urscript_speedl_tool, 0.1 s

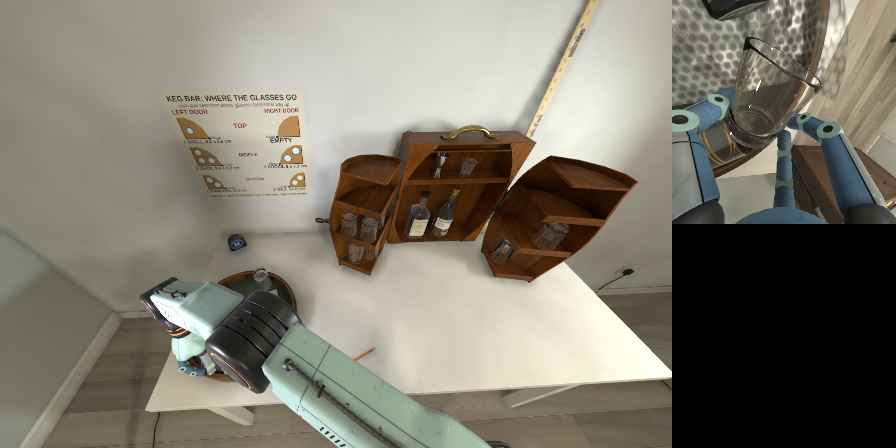R -351 719 190, 17 94 -31, -11 -29 -95, 49, tips 0 -67 145, 6 8 147, -18 11 147. Base. Head -3 43. Camera 784, 0 68 73, 100 0 0

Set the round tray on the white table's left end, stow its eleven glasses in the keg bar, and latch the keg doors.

speedl(in_tool([0.015, 0.018, -0.071, 0.00, 0.00, 0.00]), a=5)
rq_move(193)
set_thumb([0.000, 0.000, 0.000])
set_index([0.000, 0.000, 0.000])
set_middle([0.000, 0.000, 0.000])
set_base([0.000, 0.000, 0.00])
set_head([0.00, 0.00])
